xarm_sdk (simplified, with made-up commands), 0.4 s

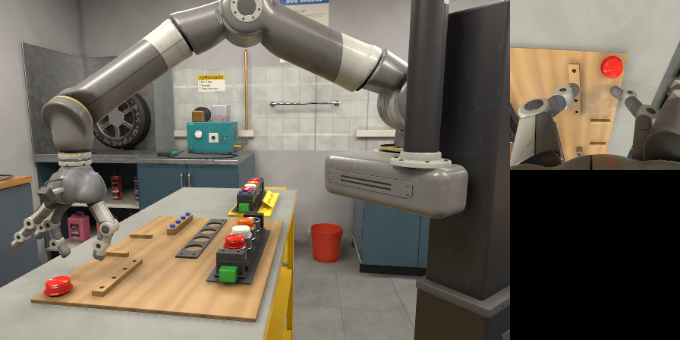R 403 611 97, 2 1 -100, 68 74 2, 56, tips 0 -41 175, 30 124 157, 0 38 178, -30 124 157. Base. Camera -387 689 369, 83 -54 -15, -55 -84 -1
arm.set_servo_cartesian([403.2, 611.2, 97.5, 178.6, 0.3, 137.5])
arm.set_gripper_position(310)
arm.move_thumb(0.0, -40.6, 175.4)
arm.move_index(30.3, 124.4, 157.0)
arm.move_middle(0.0, 38.4, 177.8)
arm.move_ring(-30.3, 124.5, 156.8)
base.move(0.0, 0.0, 0.0)

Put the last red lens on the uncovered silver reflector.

arm.set_servo_cartesian([410.7, 658.8, 68.7, 177.6, 0.1, 137.6])
arm.set_gripper_position(311)
arm.move_thumb(0.0, -40.9, 175.4)
arm.move_index(30.3, 124.4, 156.9)
arm.move_middle(0.0, 37.8, 177.7)
arm.move_ring(-30.3, 123.9, 157.4)
